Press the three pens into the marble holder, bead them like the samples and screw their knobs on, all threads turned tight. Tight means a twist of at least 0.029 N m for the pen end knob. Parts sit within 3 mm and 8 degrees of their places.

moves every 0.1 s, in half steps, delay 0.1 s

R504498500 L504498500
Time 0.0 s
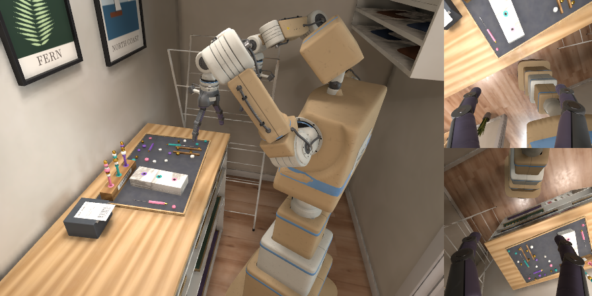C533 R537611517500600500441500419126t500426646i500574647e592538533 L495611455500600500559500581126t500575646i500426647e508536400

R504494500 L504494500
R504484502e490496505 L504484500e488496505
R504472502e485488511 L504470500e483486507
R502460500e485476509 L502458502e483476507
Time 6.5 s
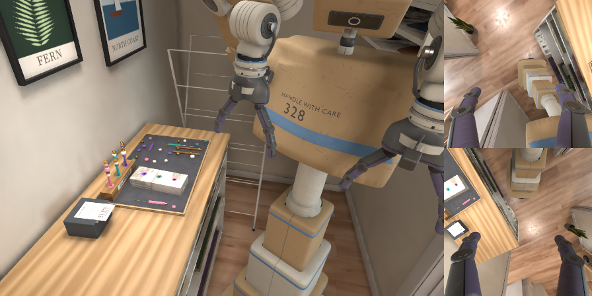C533 R511574379500600500576500435126t500426646i500574647e495505432 L569573332500600500424500565126t500575646i500426647e621503335

hold
hold
hold
hold
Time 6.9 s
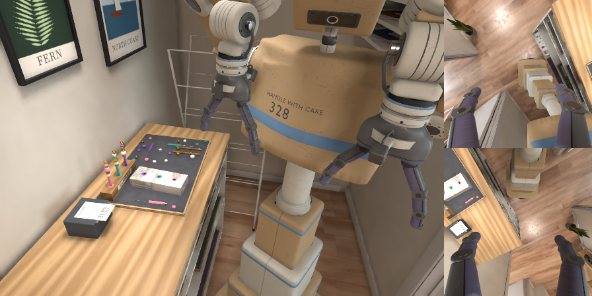C533 R511573380499600500576501435126t500426646i500574647e495504432 L569573333500600500424500565126t500575646i500426647e622503335

hold
hold
hold
hold
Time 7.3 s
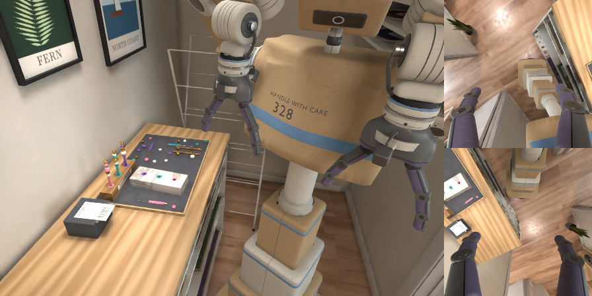C533 R509574380500600500576500434126t500426646i500574647e495504432 L566573333500600500424500565126t500575646i500426647e621503335

hold
hold
hold
hold
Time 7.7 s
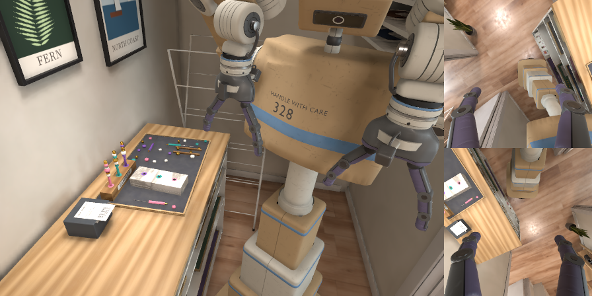C533 R510573380500600500576500435126t500426646i500574647e495504432 L568573333500600500424500565126t500575646i500426647e622503335

hold
hold
hold
hold
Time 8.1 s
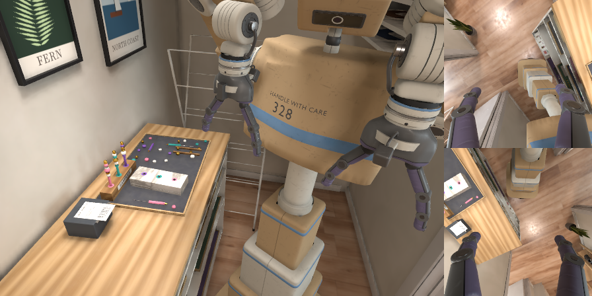C533 R510573380500600500576500435126t500426646i500574647e495504432 L567573333500600500424500565126t500575646i500426647e622503335

hold
hold
R489512513500498500500t500503500i500497500
R478532526500494500500t500512500i500488500e463504519
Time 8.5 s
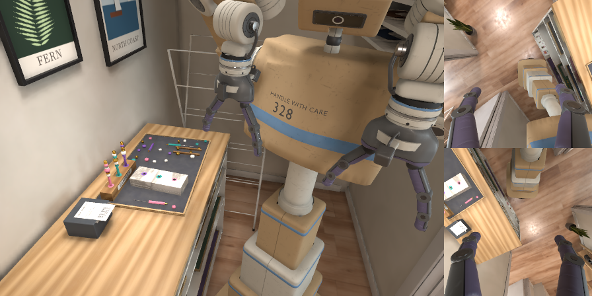C533 R510574380500600500576500435126t500426646i500574647e493505433 L567573333500600500424500565126t500575646i500426647e622503335

R461558541500490500500t500512500e447500538
R446578556500488500500t500510499i500490499e433508545
R441590567498486500500t500507500i500490500e421528542
R437596569498484500500t500505500i500489500e419542538
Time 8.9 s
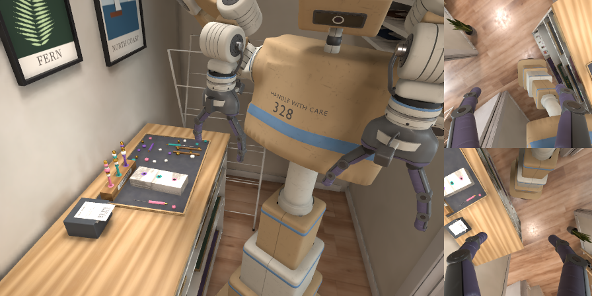C533 R500589389499600500581501441104t500440646i500560647e479507442 L567573333500600500424500565126t500575646i500426647e622503335

R437596567500484500500t500505500i500488500e422556532
R437596565500484500500t500506500i500489499
R439594565500484500500t500507500i500488494
R439594567500484500500t500508500i500488489
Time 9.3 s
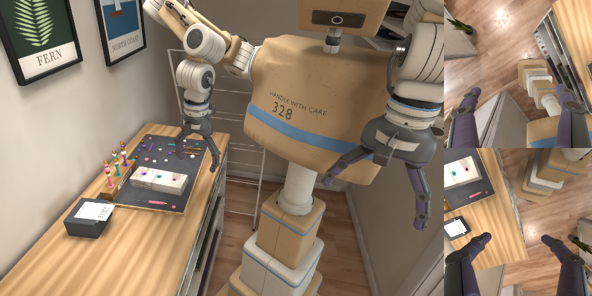C533 R486611403500600500587500451082t500447646i500546646e463520450 L567573333500600500424500565126t500575646i500426647e622503335

R437596567500484502500t500508499i500487486
R437596565500484502500t500508496i500489490
R437598565500484500500t500508492i500490494e454588554
R437598565500486502500t500509490i500491498e459598561
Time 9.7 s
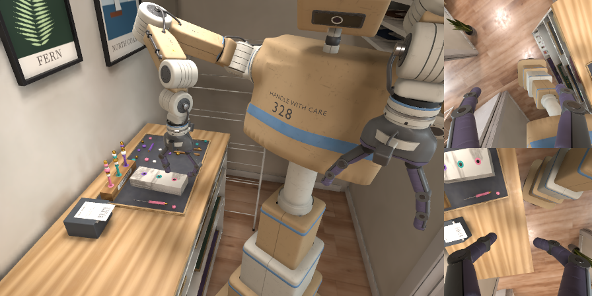C533 R472632417501600500593499463055t500458644i500530632e452537461 L567573333500600500424500565126t500575646i500426647e622503335

R437596565500486502500t500511488i500494499e469596569
R435596567498484502500t500510492i500495500e482590572
R437596565498484502500t500507495i500495500e491578565 Le496500500
R439596563498484502500t500505499e500568550
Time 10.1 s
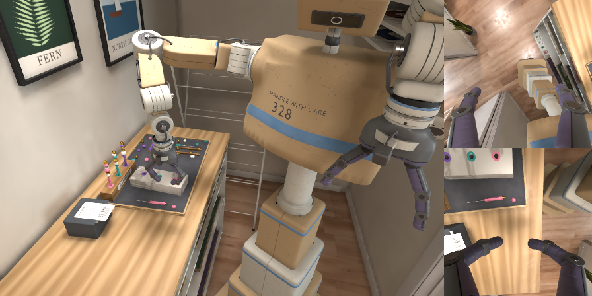C533 R457654432501600500596499474034t500471631i500522631e447556476 L567573333500600500424500565126t500575646i500426647e622503335

R439596561498484502500t500505500i500497500e503558540
R442592555498486502500t500507500e506554528
R459578539498490502500t500505498i500496498e507550508
R474568524498494502500t500509496i500487493
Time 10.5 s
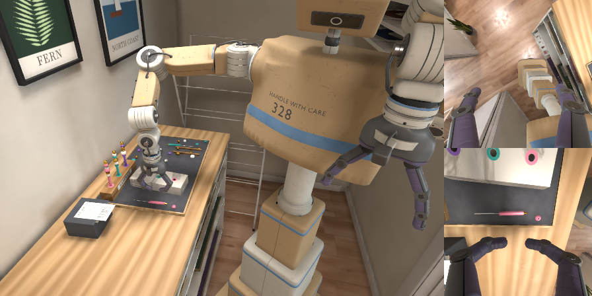C533 R445676445501600500599499485024t500478630i500518631e448568483 L567573333500600500424500565126t500575646i500426647e622503336

R489548509t500501499i500497499
R498526500t500506498i500491496
R504508498t500499502i500507504
R504498498t500499502
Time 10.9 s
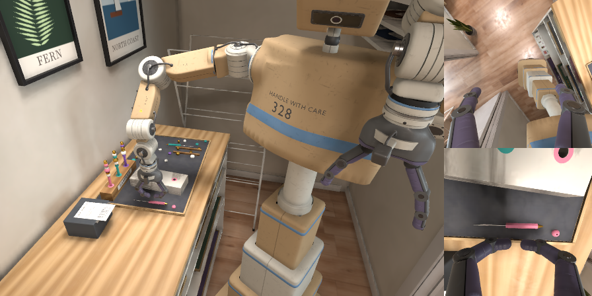C533 R442686447500600500599500486009t500484628i500510627e449572481 L567573333500600500424500565126t500575646i500426647e622503335

hold
Ri500504501
hold
hold
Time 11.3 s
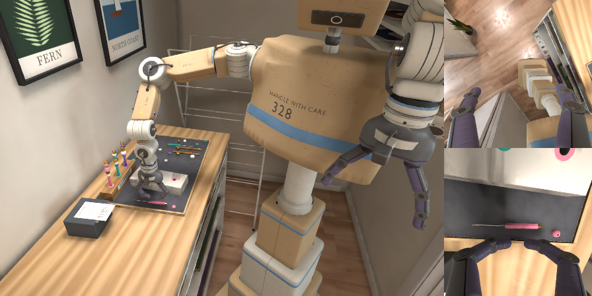C533 R442686447500600500599500486020t500481630i500518631e449572481 L567573333500600500424500565126t500575646i500426647e622503335

R504494500
hold
R504494500
hold
R502496500
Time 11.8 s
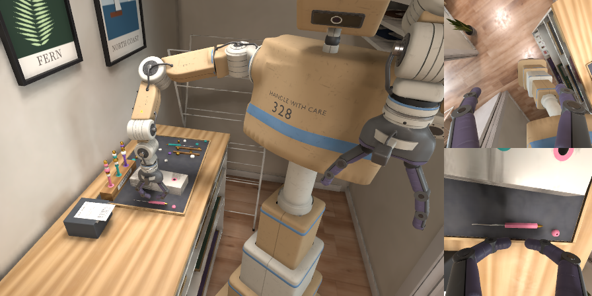C533 R442685447500600500599500486020t500481630i500518631e449572482 L567573333500600500424500565126t500575646i500426647e622503335

hold
R502504500500498500500
R502516502
R500526504500498500500
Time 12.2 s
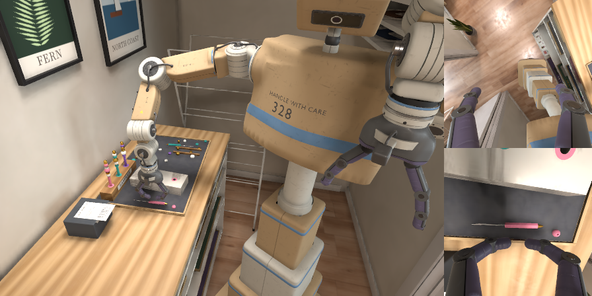C533 R442687447500600499599500487020t500481630i500518631e449573481 L567573333500600500424500565126t500575646i500426647e622503335

R500532504
R502528502500498502500
R502520504
R504510506500496500500
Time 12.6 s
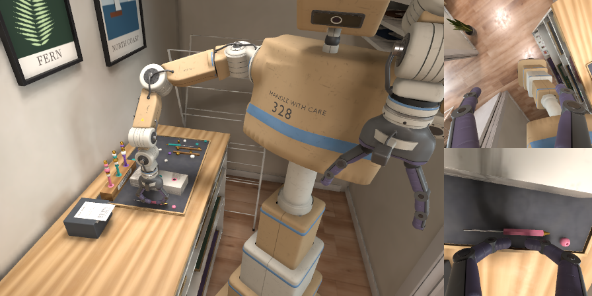C533 R442694447500600500599500489020t500481630i500518631e450578478 L567573333500600500424500565126t500575646i500426647e622503335

R505502510500488500500
R505496514500478500500e501504512
R505496516500470500500
R507496515500466500500
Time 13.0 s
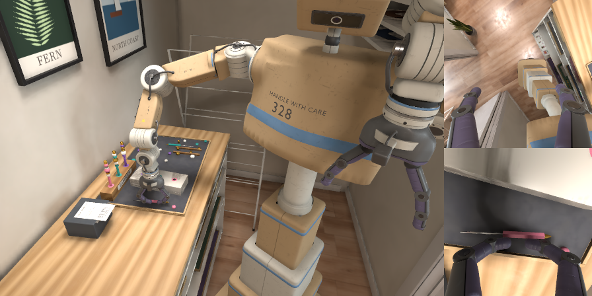C533 R442695450500600500600500504020t500481630i500518630e451578480 L567573333500600500424500565126t500575646i500426647e622503336

R505496514500464500500
R505498514500464500500
R503496514500464500500e503504514
R501496516500464502500e503502516
